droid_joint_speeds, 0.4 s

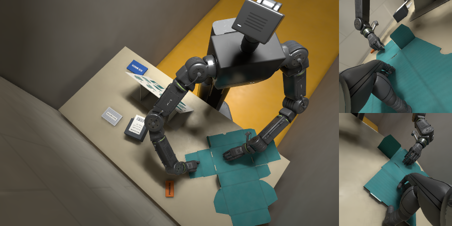R joints 38 51 -75 67 120 -54 -106, 416 -275 6, 0 7 -100, -5 100 7, 30, tips 13 10 91, 13 68 92, 5 37 62, -8 34 56, -18 33 50. L joints 27 24 -67 87 57 -45 -37, 384 -16 13, 1 -3 -100, -13 99 -4, 81, tips 13 11 103, 18 -89 104, 4 -90 105, -11 -90 103, -24 -88 86. Torso joints 838. Base. Camera 524 -354 1264, -35 0 -94, 15 99 -6

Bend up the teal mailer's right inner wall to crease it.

[0.05, 0.12, -0.01, 0.27, -0.08, 0.04, 0.21, 0.65, -0.002, 0.003, -0.003, 0.000, 0.000, 0.000, 0.000, 0.000, 0.000, 0.000, 0.000, 0.000, 0.000, 0.000, 0.000, 0.00, 0.00, 0.00, 0.00, 0.00, 0.00, 0.00, 0.00, 0.000, 0.000, 0.000, 0.000, 0.000, 0.000, 0.000, 0.000, 0.000, 0.000, 0.000, 0.000, 0.000, 0.000, 0.000, 0.000, 0.000, 0.000, 0.000]
